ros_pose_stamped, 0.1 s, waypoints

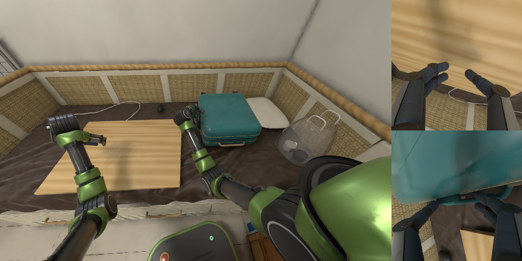R 767 -253 121, 39 -50 -78, -75 33 -58, 68, tips 0 -43 145, 12 41 147, -12 41 147. L 692 338 140, 32 -29 -90, 23 95 -22, 30, tips 0 24 145, 12 -23 146, -12 -23 146. Base. Head -18 46. Camera 111 -24 701, 66 -21 -72, -31 -95 0
right_pose: {position: {x: 0.7673, y: -0.2534, z: 0.1207}, orientation: {x: -0.476, y: 0.814, z: -0.330, w: 0.044}}
right_gripper: {position: 0.0678}
right_thumb: {thumb_x: 0.0000, thumb_y: -0.0434, thumb_z: 0.1454}
right_index: {index_x: 0.0115, index_y: 0.0415, index_z: 0.1469}
right_middle: {middle_x: -0.0115, middle_y: 0.0415, middle_z: 0.1466}
left_pose: {position: {x: 0.6925, y: 0.3382, z: 0.1401}, orientation: {x: 0.093, y: 0.970, z: -0.132, w: 0.179}}
left_gripper: {position: 0.0301}
left_thumb: {thumb_x: 0.0000, thumb_y: 0.0242, thumb_z: 0.1453}
left_index: {index_x: 0.0115, index_y: -0.0228, index_z: 0.1464}
left_middle: {middle_x: -0.0115, middle_y: -0.0233, middle_z: 0.1462}
base: {forward: 0.0000, left: 0.0000, turn_left: 0.000}
head: {pan: -0.313, tilt: 0.803}

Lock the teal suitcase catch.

right_pose: {position: {x: 0.7675, y: -0.2533, z: 0.1147}, orientation: {x: -0.476, y: 0.814, z: -0.330, w: 0.044}}
right_gripper: {position: 0.0672}
right_thumb: {thumb_x: 0.0000, thumb_y: -0.0435, thumb_z: 0.1453}
right_index: {index_x: 0.0115, index_y: 0.0413, index_z: 0.1469}
right_middle: {middle_x: -0.0115, middle_y: 0.0419, middle_z: 0.1460}
left_pose: {position: {x: 0.6924, y: 0.3383, z: 0.1402}, orientation: {x: 0.093, y: 0.970, z: -0.132, w: 0.179}}
left_gripper: {position: 0.0308}
left_thumb: {thumb_x: 0.0000, thumb_y: 0.0248, thumb_z: 0.1451}
left_index: {index_x: 0.0115, index_y: -0.0226, index_z: 0.1464}
left_middle: {middle_x: -0.0115, middle_y: -0.0231, middle_z: 0.1462}
base: {forward: 0.0001, left: -0.0003, turn_left: 0.000}
head: {pan: -0.307, tilt: 0.803}
